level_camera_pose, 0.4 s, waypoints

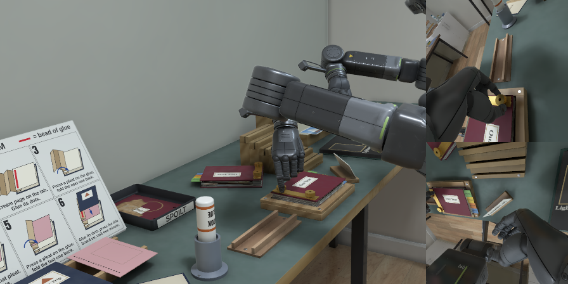R 364 314 1407, 16 12 -98, -14 99 10, 26, tips 16 26 125, 21 67 126, 4 67 125, -12 68 121, -27 69 110. L 142 436 1160, 0 100 0, 11 0 99, 9, tips 16 -29 124, 15 -63 125, 7 -44 64, -10 -42 58, -22 -41 52. Base. Camera 495, -2 26 96, 100 6 0
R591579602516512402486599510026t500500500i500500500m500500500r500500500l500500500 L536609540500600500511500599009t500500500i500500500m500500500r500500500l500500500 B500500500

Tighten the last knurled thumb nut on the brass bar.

R591579602515512402486598510026t500500499 L536609540500600500511500599000t500496499i500503499m500501499r500500499l501500500
